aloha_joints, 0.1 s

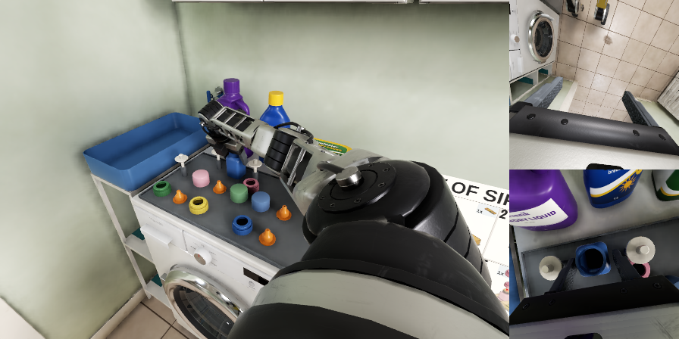R joints 52 56 -36 44 -145 81 74, 456 -678 79, -2 -45 -89, -100 6 -1, 65. L joints 152 29 -120 90 -39 97 -130, 379 140 451, 0 0 -100, 0 100 0, 110. Torso joints 473. Base. Head -63 34. Camera 80 -79 514, 37 -74 -56, -89 -45 0
[2.648, 0.500, -2.099, 1.577, -0.678, 1.691, -2.268, 1.00, 0.902, 0.974, -0.629, 0.768, -2.522, 1.405, 1.299, 0.59, 0.473, 0.000, 0.000, 0.000, -1.101, 0.600]

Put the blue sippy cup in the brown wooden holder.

[2.648, 0.500, -2.099, 1.577, -0.678, 1.691, -2.268, 1.00, 0.908, 0.971, -0.630, 0.758, -2.524, 1.401, 1.295, 0.36, 0.473, 0.000, 0.000, 0.000, -1.101, 0.600]
